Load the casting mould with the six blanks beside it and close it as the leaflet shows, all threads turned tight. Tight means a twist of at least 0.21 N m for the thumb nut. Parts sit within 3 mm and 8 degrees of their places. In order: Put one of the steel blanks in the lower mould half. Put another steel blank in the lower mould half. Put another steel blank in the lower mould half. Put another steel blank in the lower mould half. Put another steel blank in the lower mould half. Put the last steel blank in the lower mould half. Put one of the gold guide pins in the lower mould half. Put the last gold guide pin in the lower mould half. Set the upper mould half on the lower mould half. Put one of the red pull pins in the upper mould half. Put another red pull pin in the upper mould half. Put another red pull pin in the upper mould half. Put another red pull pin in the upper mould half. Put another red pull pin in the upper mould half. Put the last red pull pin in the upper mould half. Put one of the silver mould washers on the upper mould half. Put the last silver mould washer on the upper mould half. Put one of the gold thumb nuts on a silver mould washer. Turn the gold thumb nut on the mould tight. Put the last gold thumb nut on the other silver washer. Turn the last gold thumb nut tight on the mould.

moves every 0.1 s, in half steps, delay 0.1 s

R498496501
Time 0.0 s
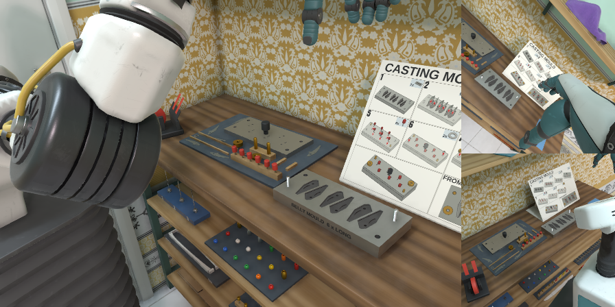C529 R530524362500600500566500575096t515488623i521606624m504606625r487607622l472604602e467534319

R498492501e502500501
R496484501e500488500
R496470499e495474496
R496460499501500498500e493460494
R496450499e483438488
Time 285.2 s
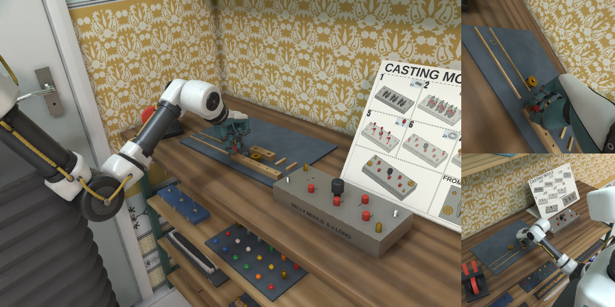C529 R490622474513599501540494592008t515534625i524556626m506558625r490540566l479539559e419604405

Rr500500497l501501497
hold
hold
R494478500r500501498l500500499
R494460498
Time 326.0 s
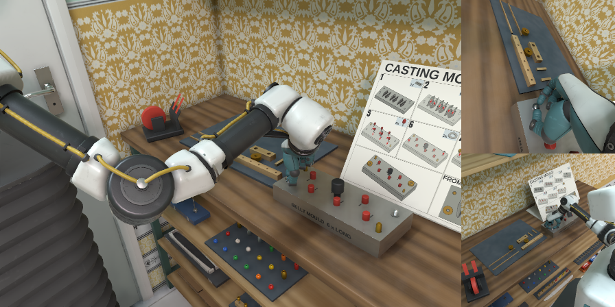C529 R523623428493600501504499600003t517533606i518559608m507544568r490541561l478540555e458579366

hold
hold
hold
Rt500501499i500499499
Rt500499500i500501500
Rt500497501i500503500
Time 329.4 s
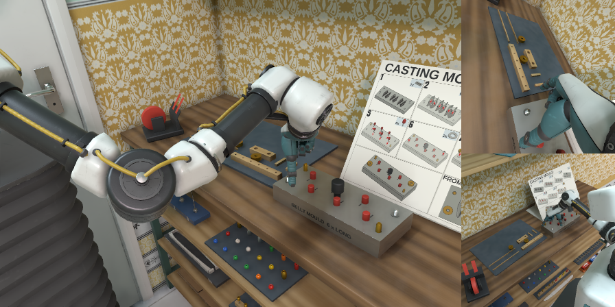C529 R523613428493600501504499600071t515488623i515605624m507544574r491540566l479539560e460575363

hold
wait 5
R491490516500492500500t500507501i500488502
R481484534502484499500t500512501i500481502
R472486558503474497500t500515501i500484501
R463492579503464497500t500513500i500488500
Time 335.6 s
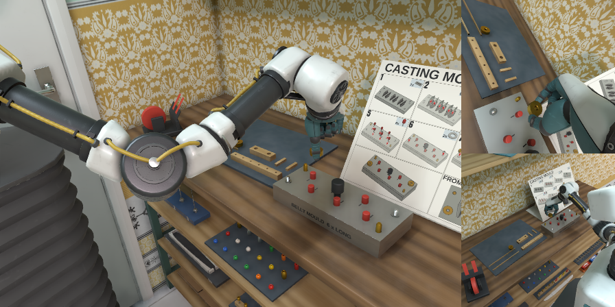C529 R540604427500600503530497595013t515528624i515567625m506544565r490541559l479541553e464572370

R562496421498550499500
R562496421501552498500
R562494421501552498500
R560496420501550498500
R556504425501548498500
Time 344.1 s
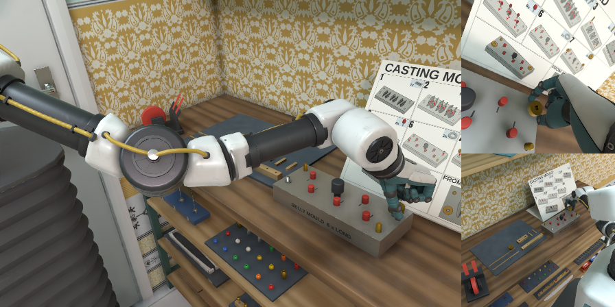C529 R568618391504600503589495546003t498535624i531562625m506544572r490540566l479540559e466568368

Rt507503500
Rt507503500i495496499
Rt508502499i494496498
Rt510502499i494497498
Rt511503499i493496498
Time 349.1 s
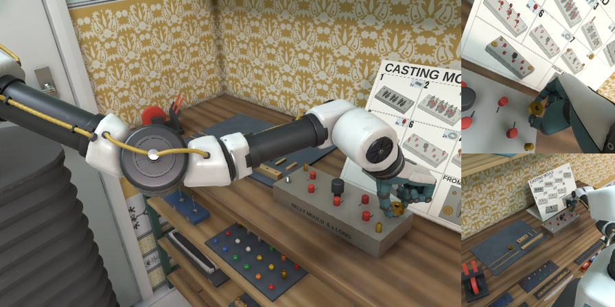C529 R569618391504600503588495546013t514528624i515567625m506544572r490540566l479540559e466568368

Rt496497500i504503500
Rt489501500i510499500
Rt484505500i514495500
Rt486508500i513492500
Rt493508500i506492500
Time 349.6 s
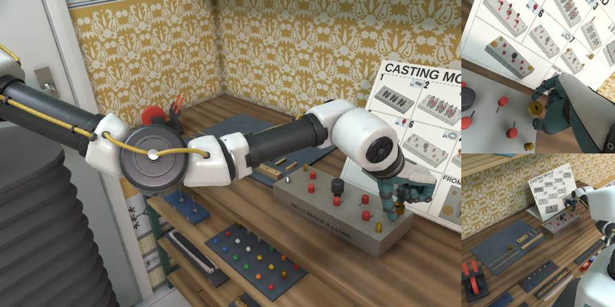C529 R569618391504600503589495546014t501527624i528568626m506544572r490540566l479540559e466568368

Rt502509499i500492499
Rt507510499i495491498
Rt508506500i495494499
hold
Rt507503500i496496499
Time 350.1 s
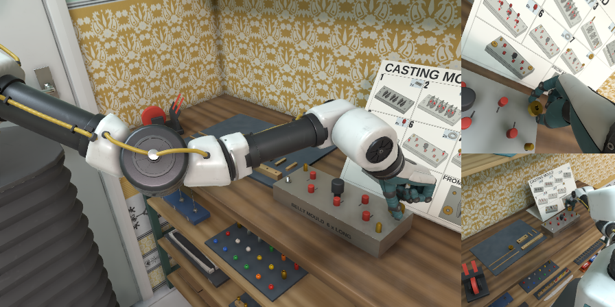C529 R569618391504600503589495546002t500535624i530561625m506544572r490540566l479540559e466568368

Rt508503499i495496498
Rt510502499i494497498
Rt511503499i493497498
Rt511504498i492496498
Rt511505498i493495498
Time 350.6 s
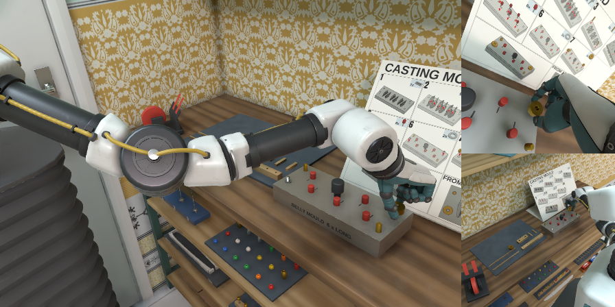C529 R569618391504600503588495546009t506530624i523565626m506544572r490540566l479540559e466568368

Rt510506498i495494498
Rt505499500i496500500
Rt503497500i498503500
Rt501495500i499505500
Rt498497500i502504500
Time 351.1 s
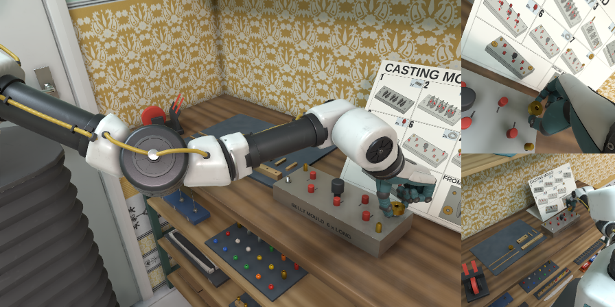C529 R568618391504600503588495546015t514526624i515569626m506544572r490540566l479540559e466568368

Rt492499500i508501500
Rt486504500i513496500
Rt485508500i515492500
Rt490509500i509492500
Rt498508500i502492499
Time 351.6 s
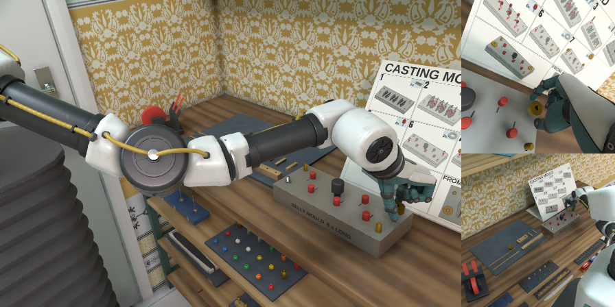C529 R569618391504600503589495546011t499529624i531566626m506544572r490540566l479540559e466568368

Rt505509499i496492498
Rt507508499i494492498
Rt507504500i496495499
Rt507503500i496496499
Rt508503500i496496499
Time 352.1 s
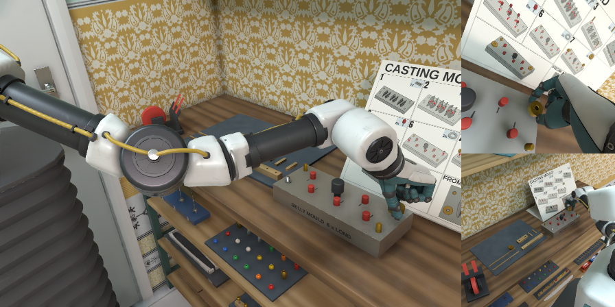C529 R568618391504600503588495546002t500535624i529561625m506544572r490540566l479540559e466568368

Rt509502499i494497498
Rt510503499i493497498
Rt511503498i493496498
Rt511505498i493495498
Rt510506498i494494498
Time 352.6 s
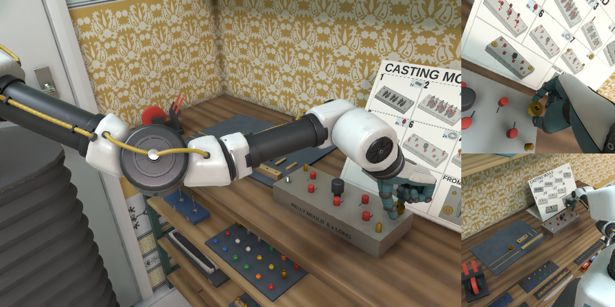C529 R569618391504600503588495546011t507529624i521566626m506544572r490540566l479540559e466568368

Rt508507498
Rt504499500i498502500
Rt502496500i499505500
Rt500495500i500505500
Rt494497500i505502500
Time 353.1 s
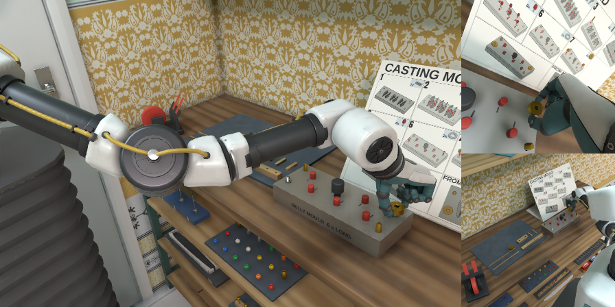C529 R568618391504600503588495546016t515526624i515570625m506544572r490540566l479540559e466568368

Rt488502500i512498500
Rt485507500i515494500
Rt487508500i512492500
Rt495508500i505492500
Rt503509500i498492499
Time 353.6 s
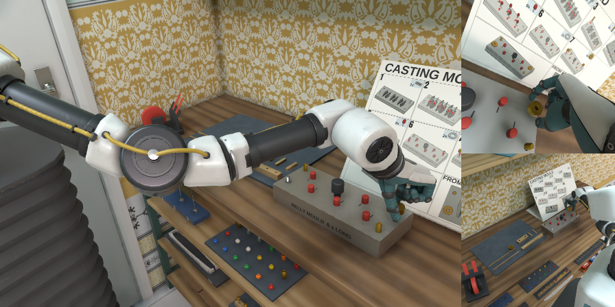C529 R569618391504600503589495546011t498529624i531566626m506544572r490540566l479540559e466568368

Rt507509499i494491498
Rt507505500i495494499
Rt507504500i496495499
Rt507503500i496496499
Rt509503499i495497498
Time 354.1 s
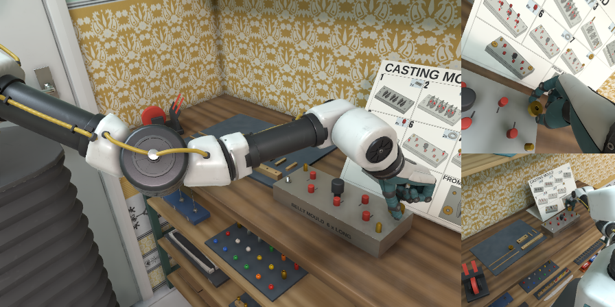C529 R568618391504600503588495546003t500535624i529561626m506544572r490540566l479540559e466568368

Rt510503499i494497498
Rt511503499i493496498
Rt511504498i493495498
Rt510505498i493494498
Rt509507498i495494498
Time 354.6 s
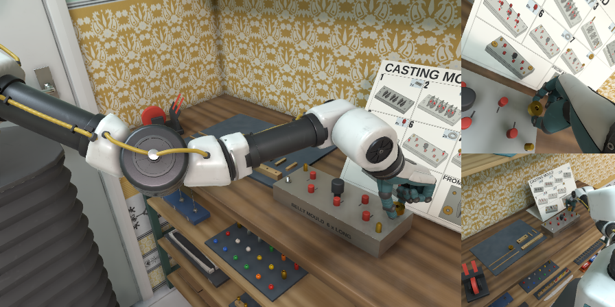C529 R569618391504600503588495546011t508529624i521566626m506544572r490540566l479540559e466568368

Rt504499500i496501500
Rt503497500i499504500
Rt501495500i499505500
Rt498497500i503503500
Rt491500500i509500500
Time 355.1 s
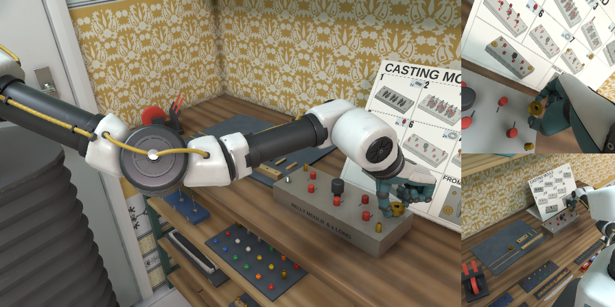C529 R568618391504600503588495546017t514525624i515570626m506544572r490540566l479540559e466568368

Rt485505500i514495500
Rt485508500i514492500
Rt492508500i508492500
Rt500509499i501492499
Rt505509499i495492498
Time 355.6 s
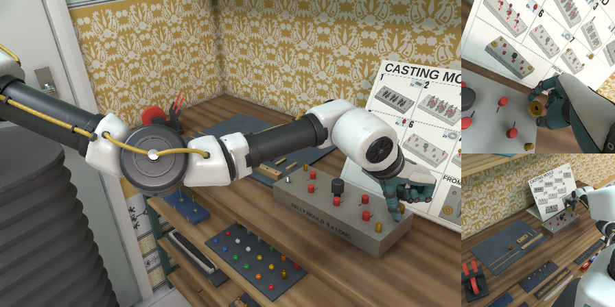C529 R569618391504600503589495546007t497532624i532563626m506544572r490540566l479540559e466568368

Rt506508499i494492498
Rt507504500i496495499
Rt507503500i496496499
Rt508503500i495496499
Rt510502499i494497498
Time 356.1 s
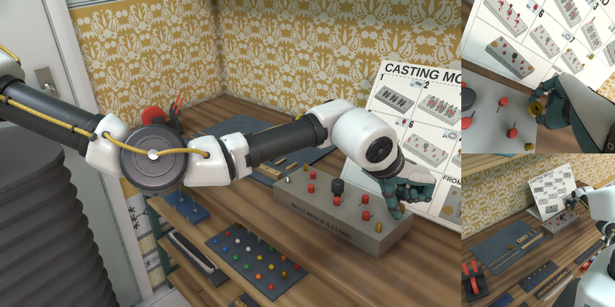C529 R568618391504600503588495546003t500535624i529561626m506544572r490540566l479540559e466568368

Rt511503499i493497498
Rt512504499i493496498
Rt511505498i493495498
Rt510506498i495494498
R494496500i497493498
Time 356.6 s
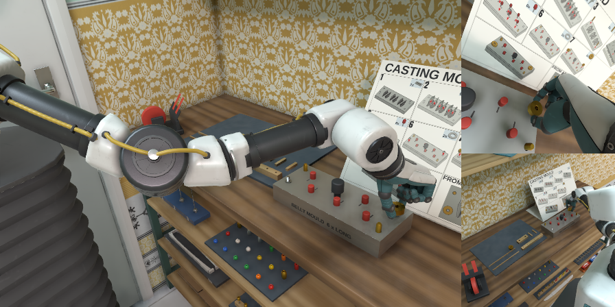C529 R569618391504600503588495546012t511529624i518567626m506544572r490540566l479540559e466568368

Rt503498500i498502500
Rt502495500i499505500
R496496499t499495500i500504500
Rt493498500i506502500
Rt486503500i512497500
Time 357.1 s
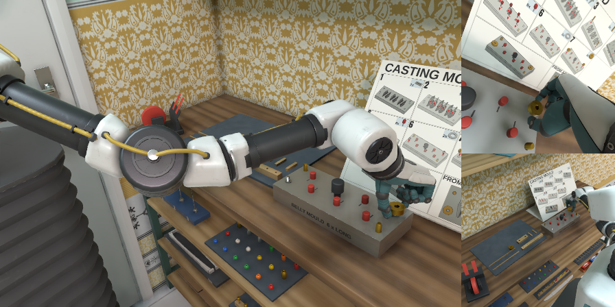C529 R568618391504600503589495546019t514524624i516571626m506544572r490540566l479540559e466568368

Rt484507500i515493500
Rt489508500i511492500
Rt497508500i503492500
Rt504509500i497492499
Rt507509499i494491498
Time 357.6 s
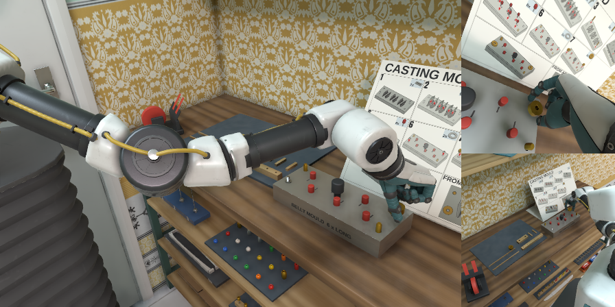C529 R568618391504600503589495546005t497533624i531562626m506544572r490540566l479540559e466568368

Rt507505500i496494499
Ri496495498
Rt507503499i495496498
Rt509502499i494497498
Rt510502499i493497498
Rt511503499i493496498
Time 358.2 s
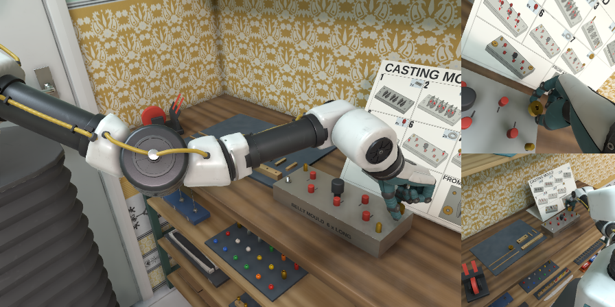C529 R568618391504600503588495546004t501534624i527563626m506544572r490540566l479540559e466568368

Rt511505498i494495498
Rt510506498i494494498
Rt509507498
Rt504499500i497501500
Rt502496500i499504500
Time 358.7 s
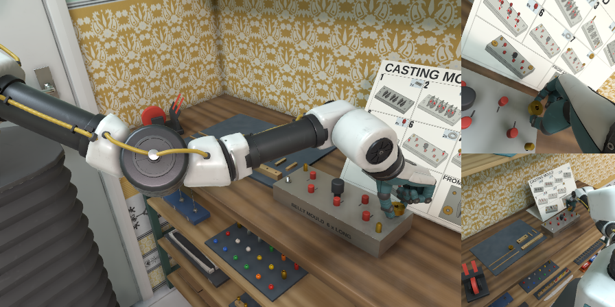C529 R568618391504600503588495546012t513528624i516567625m506544572r490540566l479540559e466568368

Rt501495500i500505500
Rt496497500i504503500
Rt489501500i510499500
Rt484506500i514494500
Rt486508500i513492500
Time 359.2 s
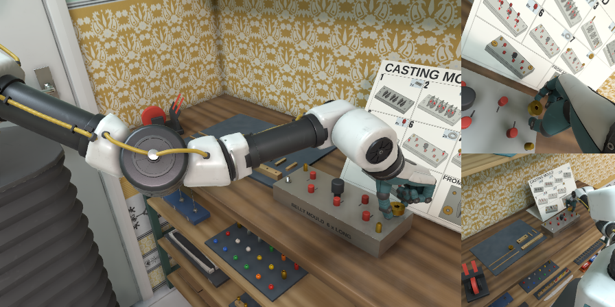C529 R568618391504600503589495546019t510524624i520571626m506544572r490540566l479540559e466568368

Rt493508500i506492500
Rt502509499i500492499
Rt507509499i495491498
Rt508506500
Ri495495499
